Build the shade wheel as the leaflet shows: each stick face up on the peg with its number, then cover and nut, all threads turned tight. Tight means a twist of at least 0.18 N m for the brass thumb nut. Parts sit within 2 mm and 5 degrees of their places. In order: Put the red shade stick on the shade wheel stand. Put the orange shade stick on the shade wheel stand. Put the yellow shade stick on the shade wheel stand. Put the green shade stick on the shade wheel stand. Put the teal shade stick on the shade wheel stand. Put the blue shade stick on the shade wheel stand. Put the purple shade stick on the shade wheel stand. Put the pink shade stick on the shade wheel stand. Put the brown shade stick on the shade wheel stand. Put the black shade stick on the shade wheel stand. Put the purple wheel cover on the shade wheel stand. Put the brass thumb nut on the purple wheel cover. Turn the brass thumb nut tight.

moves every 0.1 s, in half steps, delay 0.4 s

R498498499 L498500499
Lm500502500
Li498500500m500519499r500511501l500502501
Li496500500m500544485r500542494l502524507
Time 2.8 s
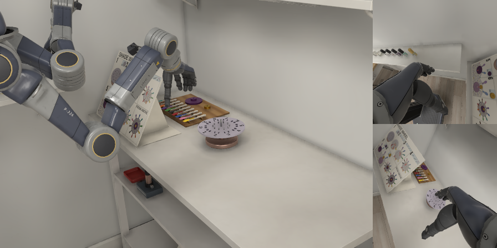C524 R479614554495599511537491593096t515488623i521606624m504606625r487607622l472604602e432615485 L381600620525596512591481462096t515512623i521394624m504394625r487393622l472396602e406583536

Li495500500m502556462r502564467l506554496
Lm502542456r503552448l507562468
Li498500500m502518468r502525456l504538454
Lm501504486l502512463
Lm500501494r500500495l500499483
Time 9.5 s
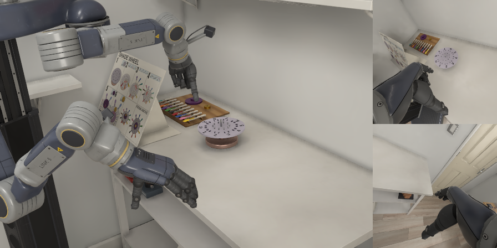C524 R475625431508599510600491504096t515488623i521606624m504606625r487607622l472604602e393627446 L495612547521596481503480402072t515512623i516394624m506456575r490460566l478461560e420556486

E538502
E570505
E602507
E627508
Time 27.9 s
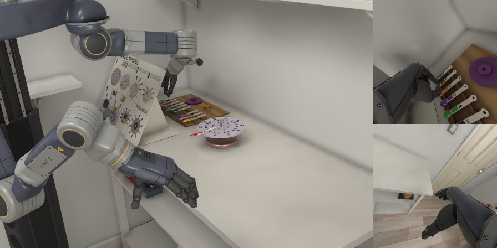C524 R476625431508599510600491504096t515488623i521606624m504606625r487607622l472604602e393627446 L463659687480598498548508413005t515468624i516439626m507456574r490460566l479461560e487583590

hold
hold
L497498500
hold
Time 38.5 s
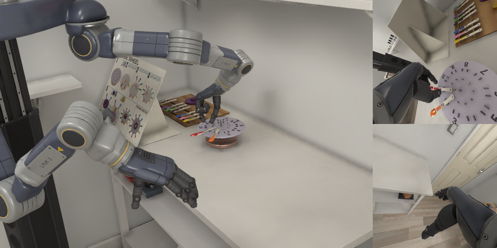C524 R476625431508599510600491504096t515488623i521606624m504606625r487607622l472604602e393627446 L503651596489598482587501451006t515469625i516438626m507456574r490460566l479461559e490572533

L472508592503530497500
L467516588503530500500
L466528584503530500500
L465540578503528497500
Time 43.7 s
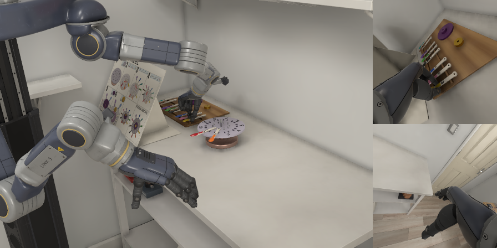C524 R476625431508599510600491504096t515488623i521606624m504606625r487607622l472604602e393627446 L489670642485598491552500415000t515464625i516443626m507456566r490459560l480462556e493584555

L527470450498466499500
L527476450498464499500
L527478450500464500500
L526480451500466500500
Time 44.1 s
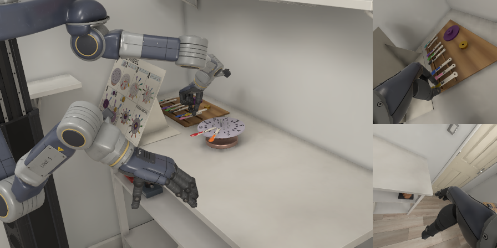C524 R476625431508599510600491504096t515488623i521606624m504606625r487607622l472604602e393627446 L491662638486599490561500420000t515464625i516443626m507456566r490459560l480462556e494580552

L526482451498466499500
L523486451498464499500
L522486450497464500500
L517486443497464500500
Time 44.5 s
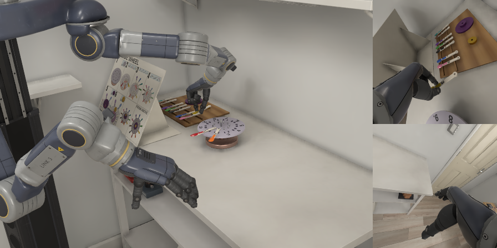C524 R476625431508599510600491504096t515488623i521606624m504606625r487607622l472604602e393627446 L499656625491599486582500443000t515464625i516443626m507456566r490459560l480462556e494576549

L510484435498466499500
L508484423498466499500
L507484414500464500500
L513486411500464500500
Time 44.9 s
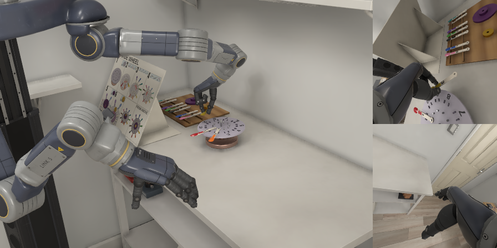C524 R476625431508599510600491504096t515488623i521606624m504606625r487607622l472604602e393627446 L505652614495599484594499467000t515464625i516443626m507456566r490459560l480462556e494574550

L523490412500466500500
L538498419500466500500
L548506428499466502500
L549512442499470502500
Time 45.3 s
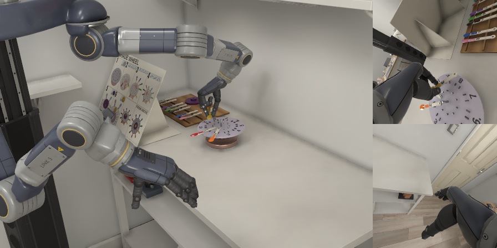C524 R476625431508599510600491504096t515488623i521606624m504606625r487607622l472604602e393627446 L507650598499599484600499491000t515464625i516443626m507456566r490459560l480462556e493570544

L542518460498476499500
L527522478498486499500
L509522492498494499500
L500514497
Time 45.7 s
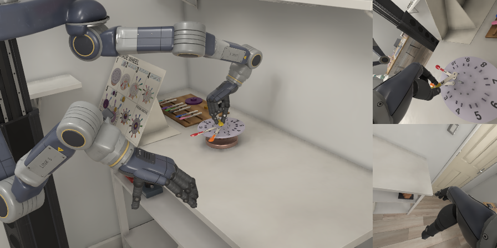C524 R476625431508599510600491504096t515488623i521606624m504606625r487607622l472604602e393627446 L516649580503599485599500517000t515464625i516443626m507456566r490459560l480462556e492568541

L498504499
hold
hold
hold
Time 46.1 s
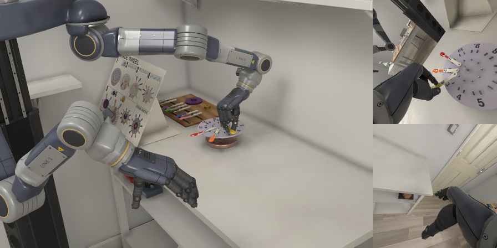C524 R476625431508599510600491505096t515488623i521606624m504606625r487607622l472604602e393627446 L522654574504599484596500529000t515464625i516443626m507456566r490459560l480462556e493572545

L497502503496498499500
L496506502493496499500
L497504500496498499500
hold
hold
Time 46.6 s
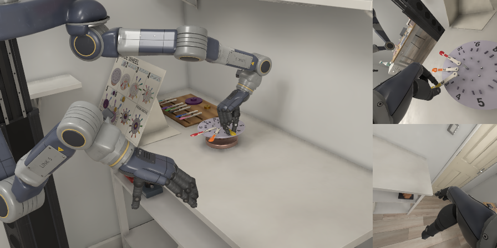C524 R476625431508599510600491504096t515488623i521606624m504606625r487607622l472604602e393627446 L523655574505599484596500529000t515464625i516443626m507456566r490459560l480462556e494572546

hold
hold
L496500499
L496504499
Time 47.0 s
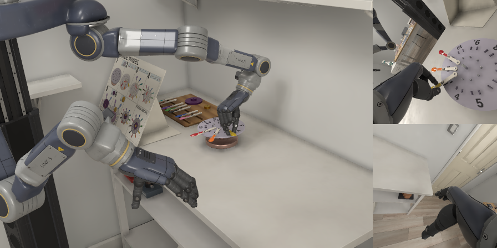C524 R476625431508599510600491505096t515488623i521606624m504606625r487607622l472604602e393627446 L523656574506598481595500530000t515464625i516443626m507456566r490459560l480462556e494573547

L497506497
L496506499
L496504502
L496502502
L496502502
L496502502
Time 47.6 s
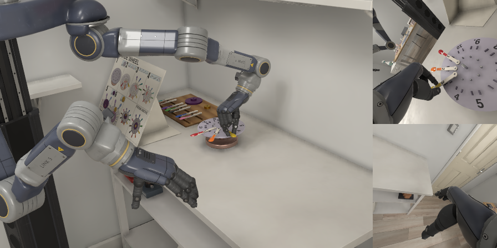C524 R476625431508599510600491504096t515488623i521606624m504606625r487607622l472604602e393627446 L523657574506598481595500530000t515464625i516443626m507456566r490459560l480462556e494573547

L499504502497500500500
L497504500493500499500
hold
hold
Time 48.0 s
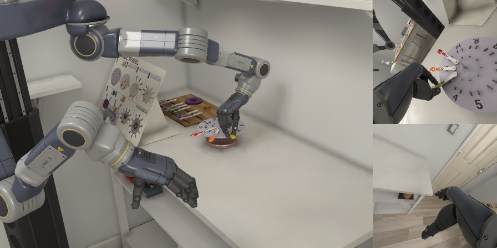C524 R476625431508599510600491504096t515488623i521606624m504606625r487607622l472604602e393627446 L522658574506598481595500530000t515464625i516443626m507456566r490459560l480462556e494574547

hold
Lt501496499i501504499
Lt500499500i500500501
L497496500t500502500i500498500
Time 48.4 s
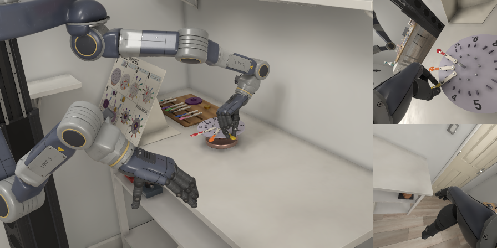C524 R476625431508599510600491504096t515488623i521606624m504606625r487607622l472604602e393627446 L522659574506597478595501530000t515464625i516443626m507456566r490459560l480462556e494575549

L497494500t500503500i500498500
Lt500504500i499497499
L498494499t500505499i499495499m500500502r500500502l500500501
L498488499t500502499i499496499r500501503
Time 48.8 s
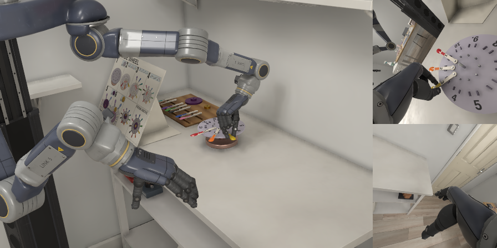C524 R476625431508599510600491504096t515488623i521606624m504606625r487607622l472604602e393627446 L522659574506597478595501530001t515464625i516442627m507456566r490459560l480462556e494575549

L494482500i500498500m500500502r500502503l500500502
L486478507501504498500m500500502r500501503
L473478516501508496500m500500502l500500501
L456484533500514494500r500500502l500499501
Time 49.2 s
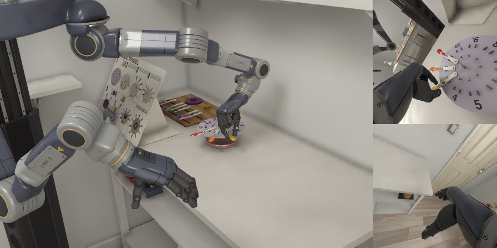C524 R476625431508599510600491504096t515488623i521606624m504606625r487607622l472604602e393627446 L522658574506597478595501530006t514469625i515439626m507456567r491459561l480462556e494574549

L442488550501520493500m499500502
L438490563500526494500m499500502r499500502l500499501
L442488574498530496500m500500502
L453486586498530499500m500500502l500500501
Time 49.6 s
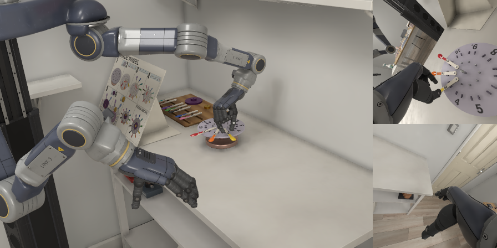C524 R476625431508599510600491504096t515488623i521606624m504606625r487607622l472604602e393627446 L519654577507597478596499526007t515469624i515437626m507456570r491460564l479462558e494571546

L463484592499532502500m500500502
L469484592497534503500t501499500m500500502
L473486590497534503500
L472492592497534503500e502508547
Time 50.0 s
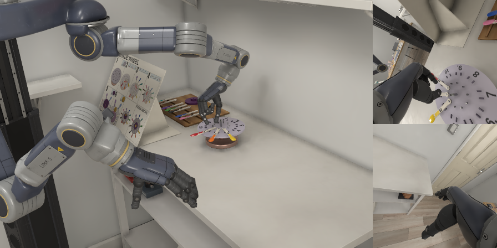C524 R476625431508599510600491504096t515488623i521606624m504606625r487607622l472604602e393627446 L506652592506597475600495506007t515469624i516437626m506456572r490460566l479461559e493569544

L469496592497534503500e501512548
L466502589497534503500e499516547
L460508587497534503500e498516546
L457512584499532502500
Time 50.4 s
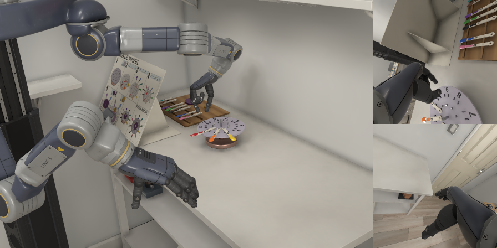C524 R476625431508599510600491505096t515488623i521606624m504606625r487607622l472604602e393627446 L500649613498596472598497480006t515468624i516438626m506456574r490460566l479461560e495571554

L453516583499532502500
L451518582499532502500
L453520580499532502500
L453520580500534500500
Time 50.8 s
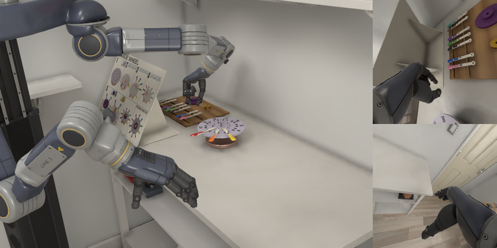C524 R476625431508599510600491504096t515488623i521606624m504606625r487607622l472604602e393627446 L490650636487595471588498453006t515468624i516438626m506456574r490460566l479461560e494575567

L454520582500534500500
L454522582502532501500
L457524579504532501500
L465528565503528500500
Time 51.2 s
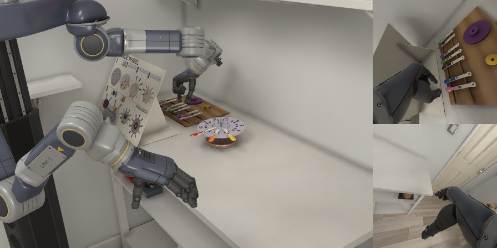C524 R476625431508599510600491504096t515488623i521606624m504606625r487607622l472604602e393627446 L481654652479594473576498435006t515468624i516438626m506456574r490460566l479461560e493578575

L475530547503520500500
L486530525503510500500
L495526506501504498500
L498514499
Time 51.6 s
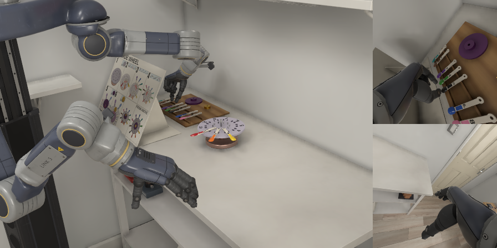C524 R476625431508599510600491504096t515488623i521606624m504606625r487607622l472604602e393627446 L471660670472594480557499418006t515468624i516438626m506456574r490460566l479461560e490582584

hold
L497500500
hold
hold
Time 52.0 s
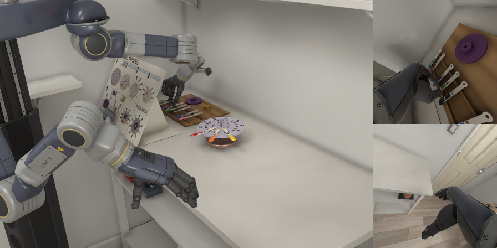C524 R476625431508599510600491504096t515488623i521606624m504606625r487607622l472604602e393627446 L469666675470594482551500414006t515468624i516438626m506456574r490460566l479461560e487587589

hold
hold
L497510497500498500500
L498520496
L497520497
